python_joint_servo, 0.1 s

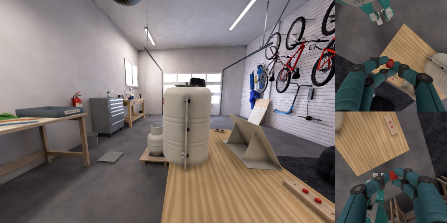R joints 123 48 -71 57 -81 113 -57, 568 -184 1215, 8 -7 -99, 8 -99 7, 3, tips 0 -9 144, 12 13 146, -12 8 146. L joints 119 38 -51 92 112 -114 -28, 376 4 1203, 1 -1 -100, 46 89 -1, 0, tips 0 11 145, 12 -13 146, -12 6 142. Torso joints 462. Base. Head 34 9. Camera 184 53 1067, 82 56 -16, 56 -83 0
right.servo_j([2.150, 0.843, -1.247, 0.997, -1.420, 1.965, -1.000])
right.gripper.move(0.003)
right.move_thumb(0.000, -0.009, 0.144)
right.move_index(0.012, 0.013, 0.146)
right.move_middle(-0.012, 0.008, 0.146)
left.servo_j([2.079, 0.656, -0.893, 1.609, 1.953, -1.996, -0.488])
left.gripper.move(0.000)
left.move_thumb(0.000, 0.011, 0.145)
left.move_index(0.012, -0.013, 0.146)
left.move_middle(-0.012, 0.006, 0.142)
torso.move(0.462)
base.move(0.000, 0.000, 0.000)
head.move(0.599, 0.155)

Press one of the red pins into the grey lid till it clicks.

right.servo_j([2.151, 0.843, -1.247, 0.998, -1.420, 1.965, -0.999])
right.gripper.move(0.000)
right.move_thumb(0.000, 0.016, 0.129)
right.move_index(0.012, -0.015, 0.131)
right.move_middle(-0.012, -0.008, 0.138)
left.servo_j([2.079, 0.657, -0.892, 1.611, 1.954, -1.995, -0.487])
left.move_thumb(0.000, -0.005, 0.137)
left.move_index(0.012, 0.012, 0.133)
left.move_middle(-0.012, 0.011, 0.138)
base.move(-0.020, 0.034, -0.006)
head.move(0.598, 0.155)
